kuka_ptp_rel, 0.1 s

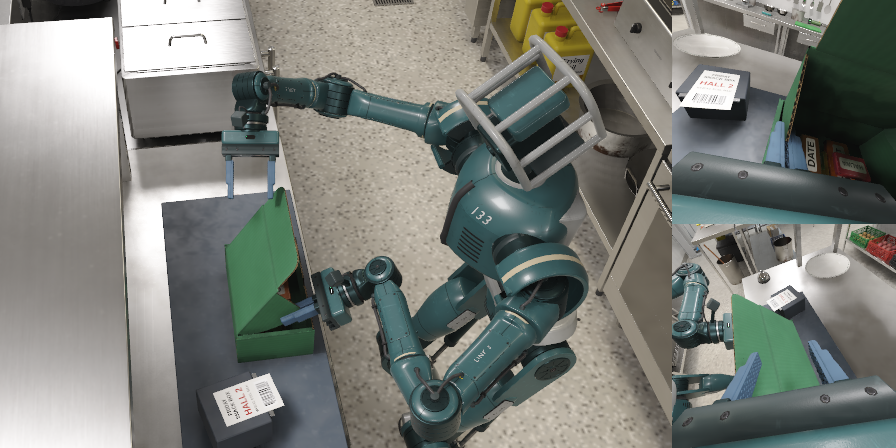R joints 87 33 -52 77 -71 83 -32, 549 -82 299, 13 76 -63, 99 -17 -1, 66. L joints 80 38 -89 129 -164 91 91, 507 107 133, 90 1 -43, 2 -100 2, 2. Torso joints 371. Base. Camera 695 1098 1525, -18 -65 -74, -98 21 5

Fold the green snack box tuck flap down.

R: PTP_REL {A1 -0.12, A2 0.02, A3 -0.16, A4 0.12, A5 -0.13, A6 -0.08, A7 0.03}
L: GRIP(0.0)
